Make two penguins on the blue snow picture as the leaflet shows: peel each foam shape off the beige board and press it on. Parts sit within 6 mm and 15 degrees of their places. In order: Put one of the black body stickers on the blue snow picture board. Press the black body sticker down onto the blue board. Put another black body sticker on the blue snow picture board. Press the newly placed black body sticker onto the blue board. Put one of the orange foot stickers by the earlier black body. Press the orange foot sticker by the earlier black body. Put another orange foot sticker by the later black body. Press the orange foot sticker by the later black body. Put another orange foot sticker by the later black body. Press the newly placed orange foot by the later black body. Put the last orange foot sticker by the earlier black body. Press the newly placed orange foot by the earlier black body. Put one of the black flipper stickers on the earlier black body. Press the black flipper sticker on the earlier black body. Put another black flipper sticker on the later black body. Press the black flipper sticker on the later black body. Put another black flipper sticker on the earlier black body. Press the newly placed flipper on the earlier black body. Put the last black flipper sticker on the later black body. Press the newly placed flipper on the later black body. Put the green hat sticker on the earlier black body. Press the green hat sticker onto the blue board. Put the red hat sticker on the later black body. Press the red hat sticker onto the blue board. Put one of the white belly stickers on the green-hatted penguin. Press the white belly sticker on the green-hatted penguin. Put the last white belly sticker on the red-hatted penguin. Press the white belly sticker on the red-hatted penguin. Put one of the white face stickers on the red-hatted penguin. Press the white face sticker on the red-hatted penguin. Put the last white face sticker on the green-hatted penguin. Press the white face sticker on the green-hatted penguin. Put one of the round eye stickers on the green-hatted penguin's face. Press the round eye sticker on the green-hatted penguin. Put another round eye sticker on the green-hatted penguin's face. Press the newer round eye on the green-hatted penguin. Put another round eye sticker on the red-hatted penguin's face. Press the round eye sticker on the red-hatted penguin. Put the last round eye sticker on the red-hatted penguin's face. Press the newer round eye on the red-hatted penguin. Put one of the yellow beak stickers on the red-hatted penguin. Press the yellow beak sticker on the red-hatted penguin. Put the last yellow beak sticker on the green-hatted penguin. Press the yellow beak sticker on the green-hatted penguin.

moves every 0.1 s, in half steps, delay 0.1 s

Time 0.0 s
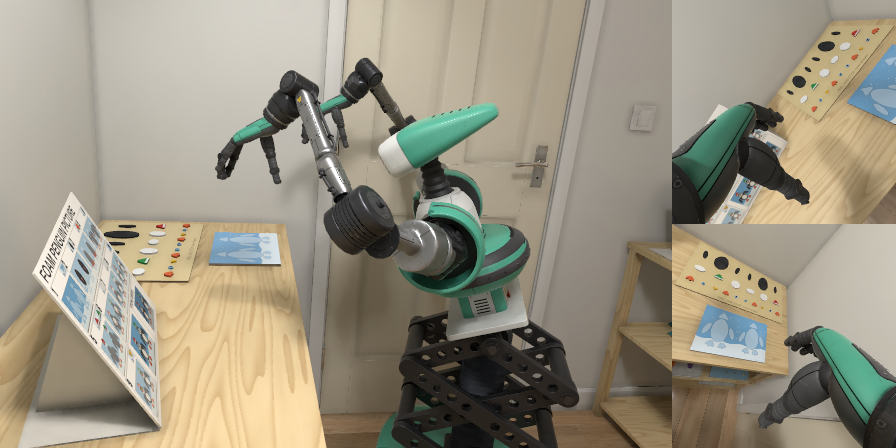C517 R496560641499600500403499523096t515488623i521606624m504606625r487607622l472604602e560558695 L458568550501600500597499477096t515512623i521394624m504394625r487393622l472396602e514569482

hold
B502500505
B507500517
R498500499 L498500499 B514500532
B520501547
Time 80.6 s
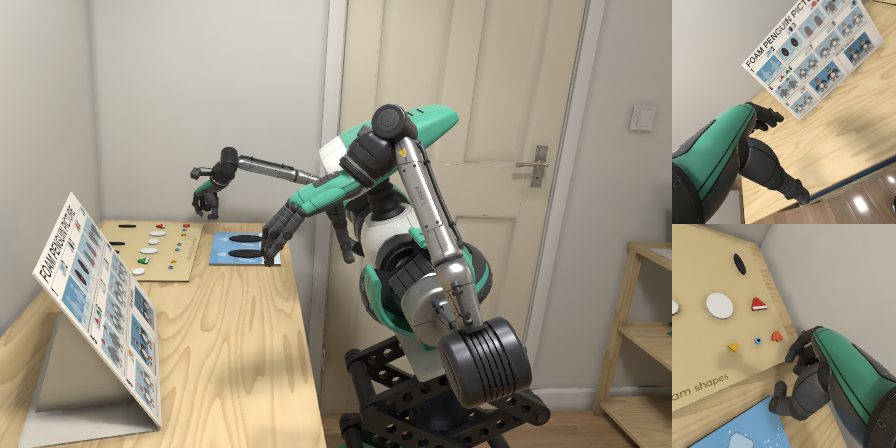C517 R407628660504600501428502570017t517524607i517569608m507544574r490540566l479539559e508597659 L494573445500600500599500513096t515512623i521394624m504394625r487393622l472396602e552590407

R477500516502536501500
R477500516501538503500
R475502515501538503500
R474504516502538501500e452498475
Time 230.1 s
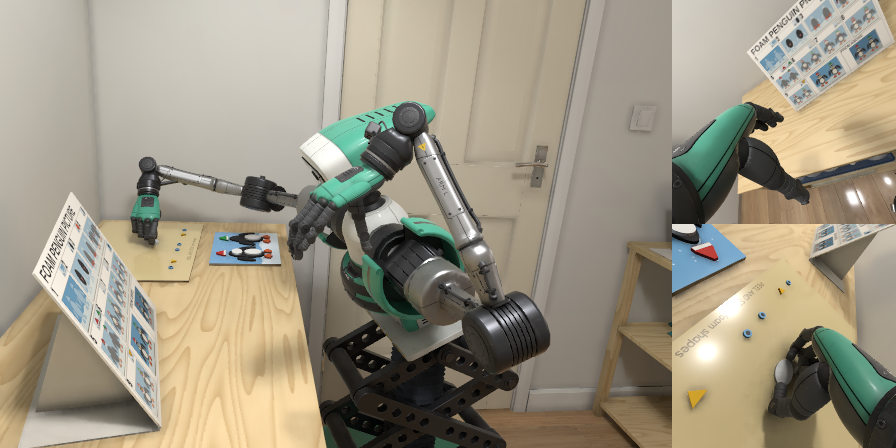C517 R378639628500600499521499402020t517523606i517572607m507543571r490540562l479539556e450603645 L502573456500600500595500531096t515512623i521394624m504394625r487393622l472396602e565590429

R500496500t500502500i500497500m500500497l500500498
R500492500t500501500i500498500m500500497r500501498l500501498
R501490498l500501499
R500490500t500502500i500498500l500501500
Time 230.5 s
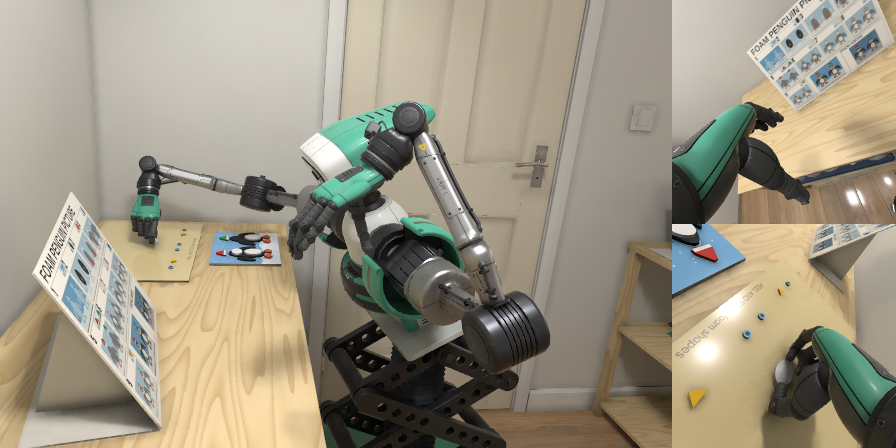C517 R378638628500600499521499402020t516523606i517571607m507544567r490541560l479540554e450602645 L502573456500600500595500531096t515512623i521394624m504394625r487393622l472396602e565590429

R503486502m500500501
R514476505r499500501l500500501
R530466509500502500500i500498499
R557466519t500503499
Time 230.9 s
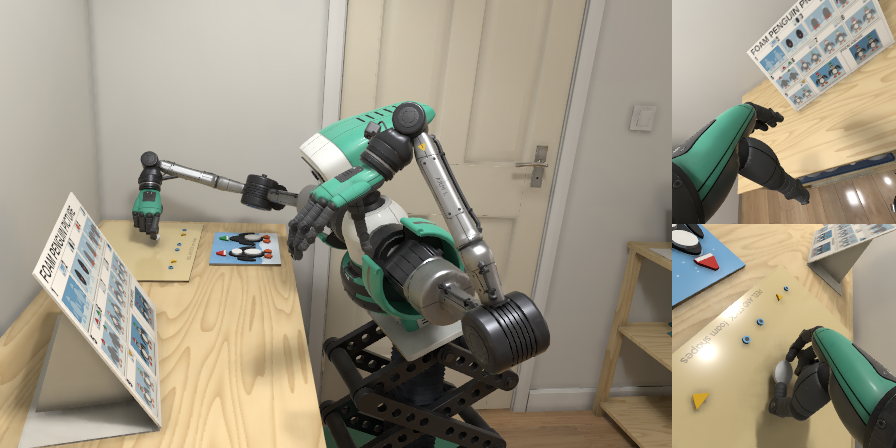C517 R380634628500600499521500402019t516523607i517571608m507544568r490541560l479540554e451602647 L502573456500600500595500531096t515512623i521394624m504394625r487393622l472396602e565590429

R580470525498502499500
R592476529498504499500i500497499
R593480530t501503499r500500499
R593486530499504497500m500500499r500501499l500500499
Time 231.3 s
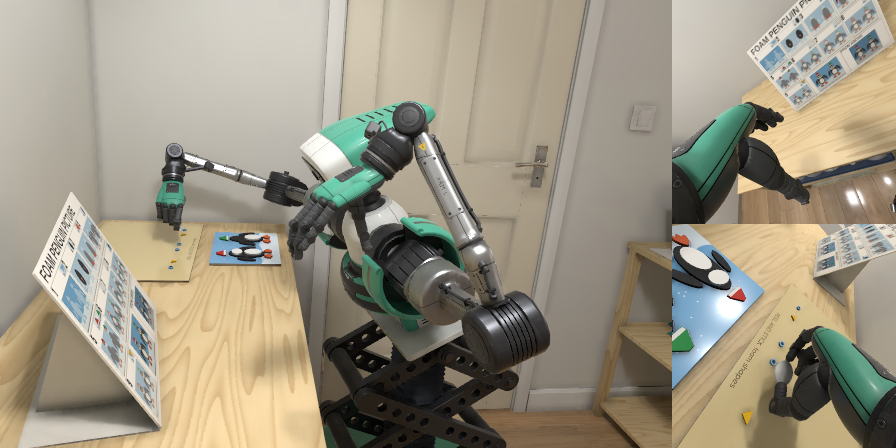C517 R399628634499600500518500402019t517524606i517571607m507544568r490541560l478540555e470600665 L502573456500600500595500531096t515512623i521394624m504394625r487393622l472396602e565590429

R593490530499504497500t501504499i501496499m500501498r500501498
R593494530498504499500t500504499r500501498l500501498
R593498530i501496499m500501498r500501498e606462533
R595504531497504498500m500500498r500501498l501501498
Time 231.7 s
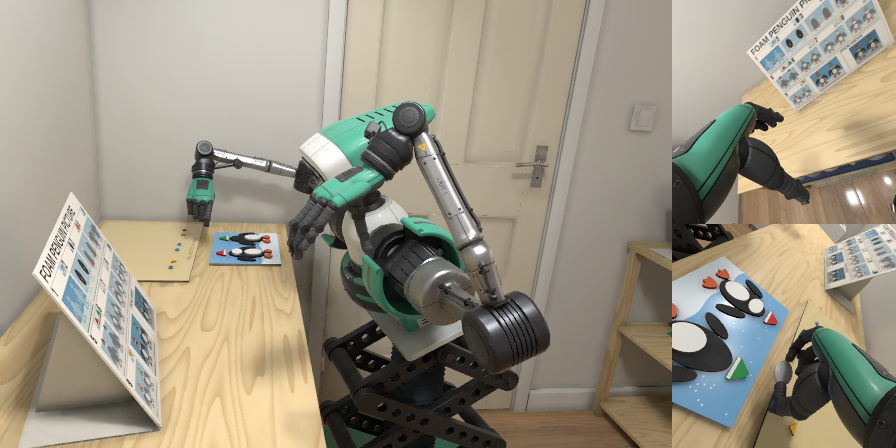C517 R416627640499600500516500401018t517524606i517570607m507545566r490542558l478541553e487593673 L502573456500600500595500531096t515512623i521394624m504394625r487393622l472396602e565590429

R590510528497504498500t500504499i500496499
R572518522
R549520517498502499500
R525516510
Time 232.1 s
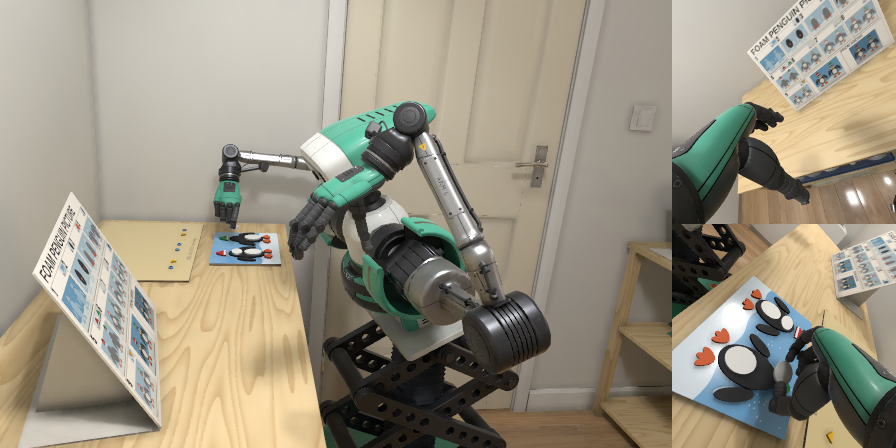C517 R433630645500600499514500401018t517524607i517570607m507544564r490543557l479542552e507587676 L503573456500600500595500531096t515512623i521394624m504394625r487393622l472396602e565590429

Rt500503499i500497499
Ri500498499m500500501r500499501l500499501
Rt500502499m500500502r500499502l500499502
R500500500m500500503r500499503
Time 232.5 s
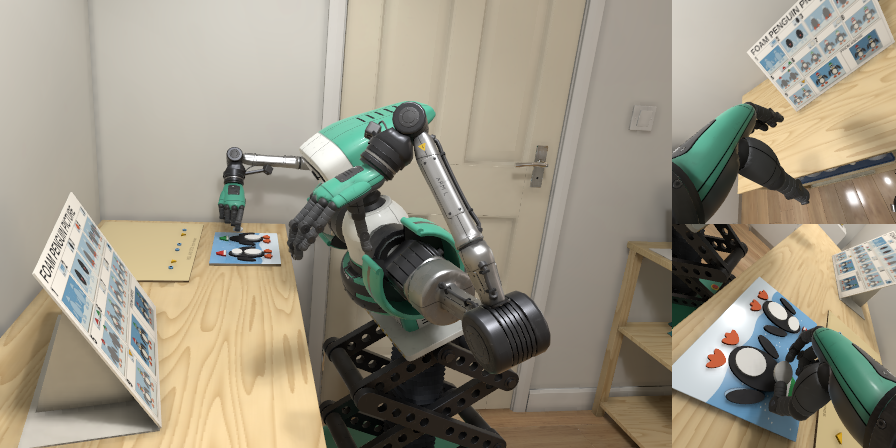C517 R435631646500600499514499401017t517525606i517570607m507544565r490542558l478541552e510586676 L502573456500600500595500531096t515512623i521394624m504394625r487393622l472396602e565590429

R500514500l501499502
R498526499501500498500
R498528499
R498522499
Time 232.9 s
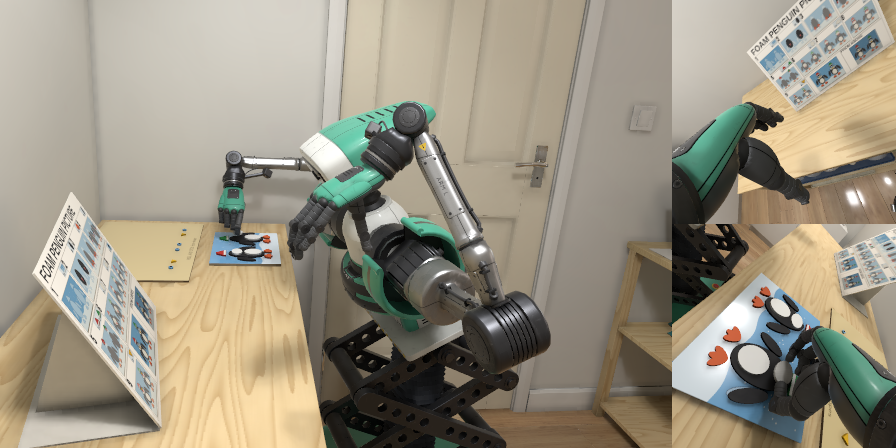C517 R435635646501600499514499401017t517524606i517570607m507544567r490541560l479540554e510586676 L502573456500600500595500531096t515512623i521394624m504394625r487393622l472396602e565590429

R500516500
R500510500
hold
Ri500498500
